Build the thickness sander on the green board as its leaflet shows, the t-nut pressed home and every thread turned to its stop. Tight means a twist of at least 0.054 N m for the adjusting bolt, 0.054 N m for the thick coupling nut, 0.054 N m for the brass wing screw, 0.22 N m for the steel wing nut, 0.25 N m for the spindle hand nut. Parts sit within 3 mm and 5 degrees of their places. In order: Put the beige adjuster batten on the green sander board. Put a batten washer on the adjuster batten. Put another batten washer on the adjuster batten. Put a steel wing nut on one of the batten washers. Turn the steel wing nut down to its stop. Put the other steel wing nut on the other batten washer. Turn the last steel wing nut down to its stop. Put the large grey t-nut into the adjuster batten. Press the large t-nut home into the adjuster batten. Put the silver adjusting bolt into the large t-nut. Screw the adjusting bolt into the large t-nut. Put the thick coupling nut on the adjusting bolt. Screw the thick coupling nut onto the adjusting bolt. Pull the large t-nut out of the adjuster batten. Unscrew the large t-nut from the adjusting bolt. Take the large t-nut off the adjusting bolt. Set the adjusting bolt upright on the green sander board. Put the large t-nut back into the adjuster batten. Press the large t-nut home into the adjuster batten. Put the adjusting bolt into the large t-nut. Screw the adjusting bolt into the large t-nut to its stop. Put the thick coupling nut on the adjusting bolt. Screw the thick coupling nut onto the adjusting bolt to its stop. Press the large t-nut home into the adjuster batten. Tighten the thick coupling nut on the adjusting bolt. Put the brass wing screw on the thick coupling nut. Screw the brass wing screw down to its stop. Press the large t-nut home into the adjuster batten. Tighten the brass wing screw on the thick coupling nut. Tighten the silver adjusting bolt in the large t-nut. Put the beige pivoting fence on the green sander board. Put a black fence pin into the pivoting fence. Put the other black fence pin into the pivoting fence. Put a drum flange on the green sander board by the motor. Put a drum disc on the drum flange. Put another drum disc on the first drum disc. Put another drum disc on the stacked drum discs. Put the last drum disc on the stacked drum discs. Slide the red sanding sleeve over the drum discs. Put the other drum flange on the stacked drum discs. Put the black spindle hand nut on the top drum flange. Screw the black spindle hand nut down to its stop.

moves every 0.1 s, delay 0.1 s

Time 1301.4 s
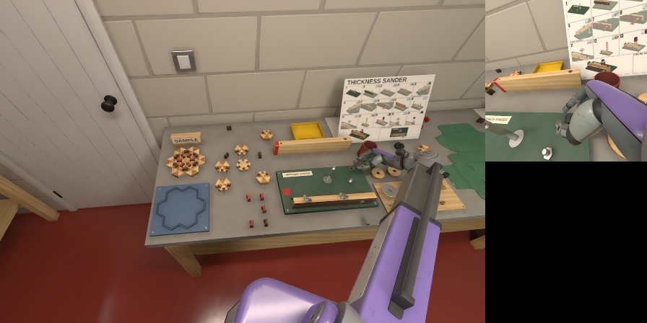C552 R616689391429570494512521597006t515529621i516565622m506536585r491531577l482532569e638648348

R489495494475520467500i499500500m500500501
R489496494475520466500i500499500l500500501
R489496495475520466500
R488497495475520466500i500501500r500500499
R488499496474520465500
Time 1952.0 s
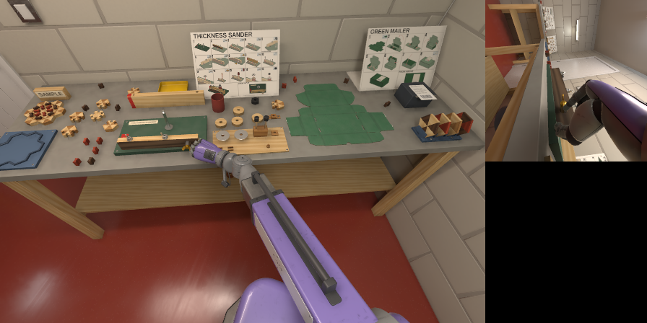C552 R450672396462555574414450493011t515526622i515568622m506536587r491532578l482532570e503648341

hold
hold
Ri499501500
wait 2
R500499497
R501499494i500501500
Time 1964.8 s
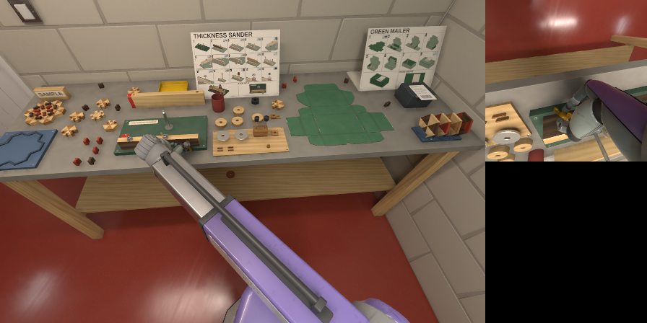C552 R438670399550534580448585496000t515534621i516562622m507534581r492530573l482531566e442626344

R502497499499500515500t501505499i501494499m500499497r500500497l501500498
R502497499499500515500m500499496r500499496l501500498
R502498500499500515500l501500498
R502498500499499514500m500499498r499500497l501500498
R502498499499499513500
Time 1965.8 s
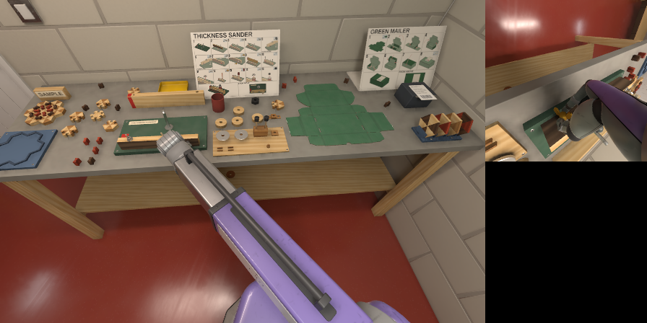C552 R438670399534551579421561495000t515534622i516562622m507533577r492530569l483531562e457623344

Rt501505498i501494499m500500499r500500499l501500501
Rr500500497l501500500
Rl501500499
hold
R501499500500500501500t501503499i501496499
R501498500500500506500i500497499m500500501r499500500l501500501
R502498499499500512500t501502500m500500502l500500502
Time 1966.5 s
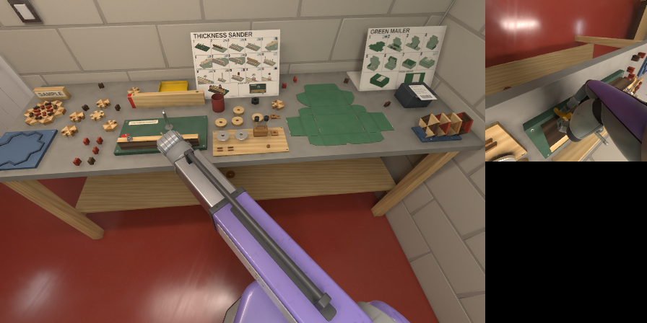C552 R438670399534551579421561495000t515535621i516562622m507534577r492529569l483531562e458623344

R503498499499500516500t500505499i500495499
R503499500499499517500m500500499r500500499
R503499500499499516500t501505498r500500498l501500500
R503499500499500516500
R503499500499500515500m500499499l501500499
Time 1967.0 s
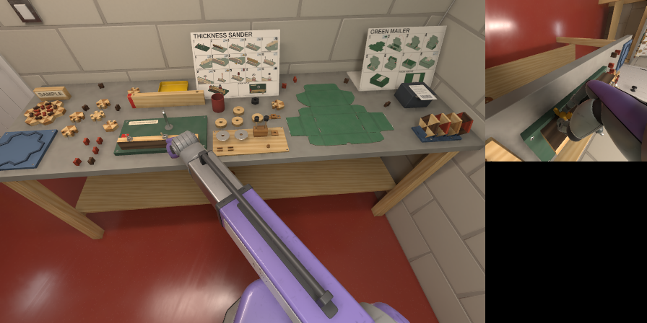C552 R438670399520559578408540493000t515535622i516562622m507534577r492529570l482531563e467624343

R503499500500500512500r500500498
R502498500500500507500
hold
hold
hold
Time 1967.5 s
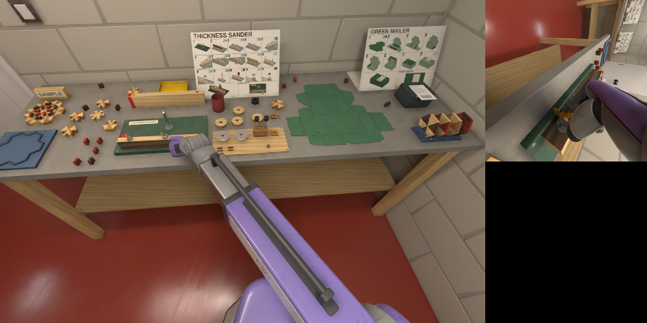C552 R439669399510563577403524493000t515535621i516562622m507533576r492529568l482530561e474627343

hold
R501499499500500506500
R502499499499499512500
R503499499499499515500
R503500500499500514500
R502500500499500513500
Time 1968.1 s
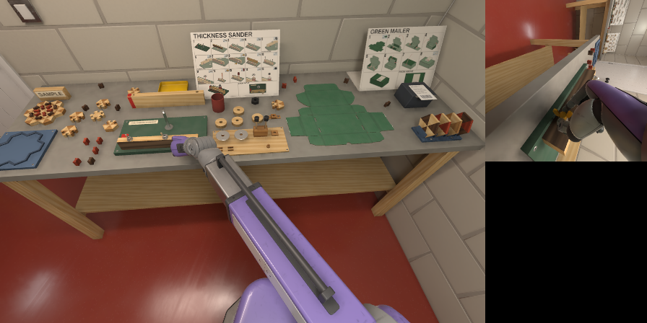C552 R439669399501564577401511493000t515535621i516562622m507533576r492529568l482530561e478629343

R502499500500500511500
R502499500500500507500
hold
hold
hold
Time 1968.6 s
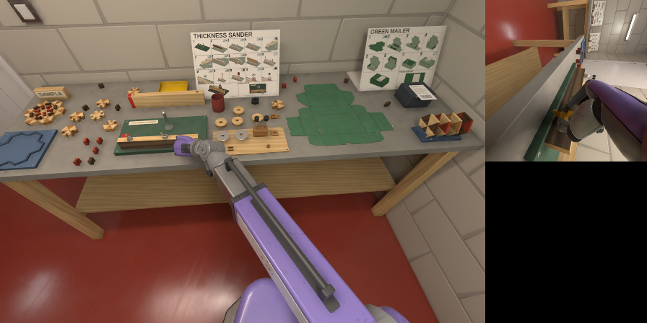C552 R439670399492564576400496493000t515535621i516562622m507533576r492529568l482530561e483632343

hold
R500499499500500496500t501502500i500497500
R500499499501500493500t500499500i500499500r500500499l500500499
R499499500501500493500i500501500r500500501l500500501
R500499500500500494500r500500501l500500501
Rt500499500i500501500r500500501
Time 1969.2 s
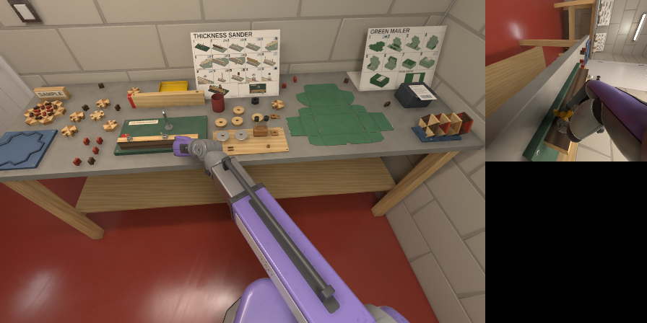C552 R439670399497564577400503493000t514534621i516562622m507533576r492529568l482530561e481631343

Rt500499500i500502500r500500499
Rt500495500i499505500m500500501r500500499
R500499499501500498500t500495500m500501503r500501503l501500504
R499499499501500489500t501495500r500500505l500501506
R498499499501500479500t501497501m500501503r500500505
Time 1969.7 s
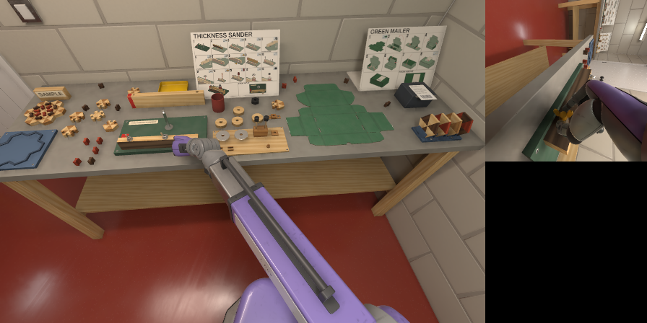C552 R439670399499564577401507493005t514530621i515567622m507533577r492529570l482530562e480630343

R497499499502500474500m500501503r499501503l500502505
R497500499502501473500m500501503r499501503l501501502
R498500499502501472500m500501503l500501502
R498500500502501472500m500501503r500501502l500501502
R498500499502500475500m499501503
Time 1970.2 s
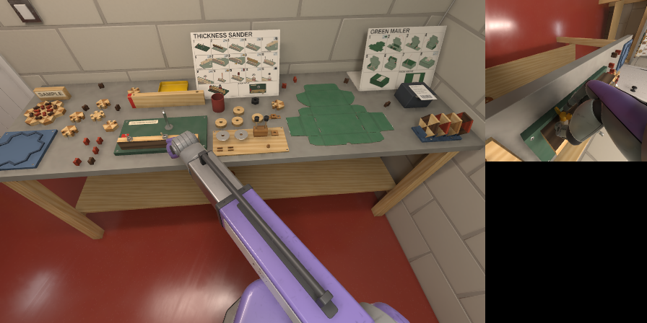C552 R438670399525557578412547494009t515527622i515568622m507535582r491530577l482532569e464624344

R498500499501500479500m499501503
R500499499501501487500m500501503
Rm500501502
R501499499
hold
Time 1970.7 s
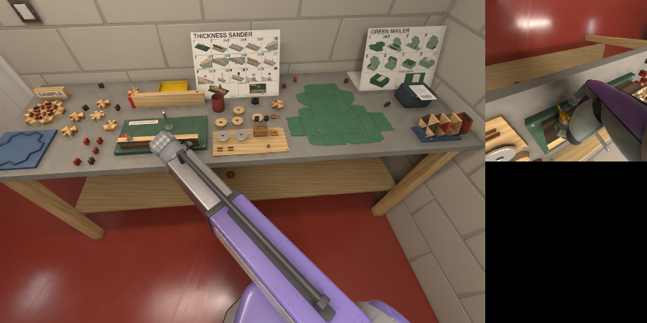C552 R438670399540546579429570496010t515527622i515568622m506536586r491531578l481533570e452624344

hold
Rt500504500i500501501
R501499499500500501500t500505500i500498500
Rt500505500i501494500
Rt500504500i501496500
Ri500498500
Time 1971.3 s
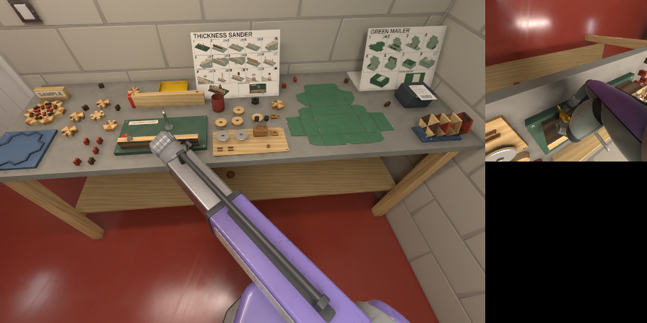C552 R438670399540546579429570496004t515532622i515565623m506536587r491531578l481533570e453624343

Ri500497500
Rt500504499m500500499r500500499l501500500
Rt500501500i500499500m500500501r499500500l501500501
Rt500502499i500498499m500499500
Rt500505498i501493499m500499497r500499497l501499498
Ri501494499m500498496r501499496l501499496
R501499500500500499500t500503499i501496499m500498496r501499496
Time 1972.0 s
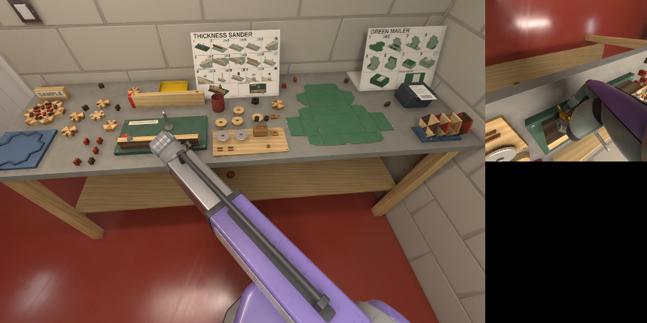C552 R438670399540546579429570496000t515534622i516562622m506536586r491531578l482532570e453624343

Rm500498496r500499496l501500497
Rr500499496l501500497
Rm500500497r500499496
hold
Rt500504499m500500498r500500497
R501499499500500503500t501506498i501493499m500499497r500500497l501500499
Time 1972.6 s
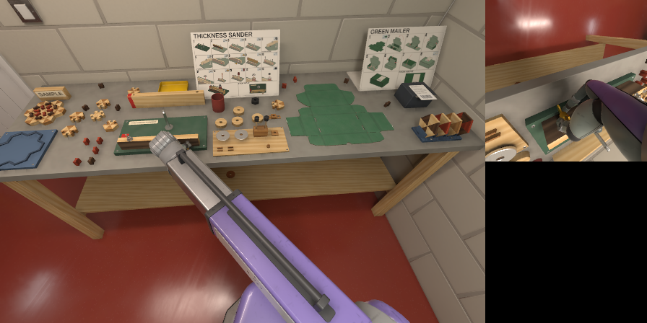C552 R438670399541546579429571496000t515534622i516562622m506534579r492529571l483531564e452624344

R501498499499500507500t501507498i501492499m501499496r500499496l501500497
R502498500499500510500m501499496r500499496l501500497
R502498500499499511500t501509497i501491498m500499496r500499496l501500497
R502498500500499510500t501507498i501494498m500500497
R502498500500500509500t501505499i500495499m500500499r500501498l501500500
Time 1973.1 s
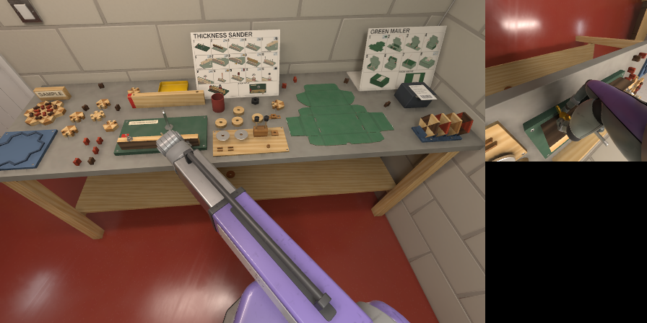C552 R438670399534552579421560494000t515535622i516561622m507532574r492528567l483531559e457623344

R502498500500500507500t501504499i500496499m500501502r499501500l501500502
Rt502507498i501491498
Rt502508498i501490498m500500499r499500498l501500501
Rt502506498i501493498
Rt501504499i500495499m500499500r500500499
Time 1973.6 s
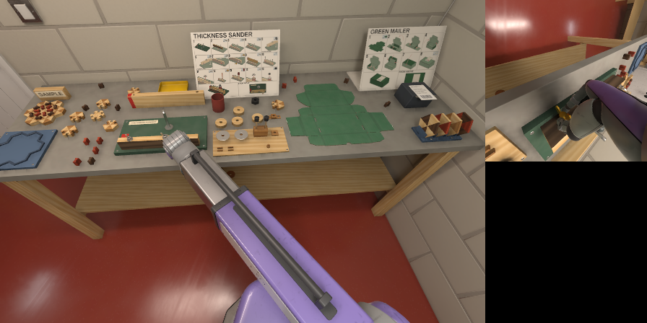C552 R438669399529554579416554494000t515535622i516561622m507533574r492529567l483531560e461623343

Rt501503499i500496499m500500503r500501501l501500503
Rt501502499i500497499m500501505r500501502l500500504
Rt501502500i500498500m500501505r499501503l500501505
Rt501501500m500501505r499500503l500501505
R501499500500500501500i500498500m500501504r500500503
R501499500500500504500m499501503r500500503l500500504
R501499500499500508500m499501503
